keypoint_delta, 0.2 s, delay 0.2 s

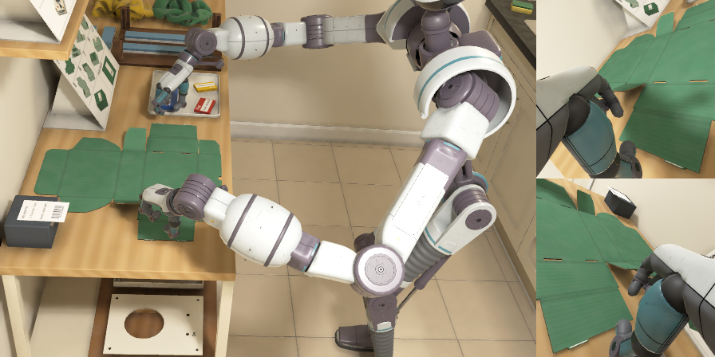R -193 1193 1843, -12 98 -13, -65 -18 -74, 26, tips 24 26 133, 25 90 135, 8 54 93. L -157 1191 1307, -12 99 11, 74 17 -65, 26, tips 25 -26 133, 25 -90 135, 8 -54 93. Base. Camera 1246, 7 61 79, 99 -11 0

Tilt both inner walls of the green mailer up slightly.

R499545499498498497504500503t500500500i500500500m500500500 L501546503504500498498499504t500500500i500500500 B500500500
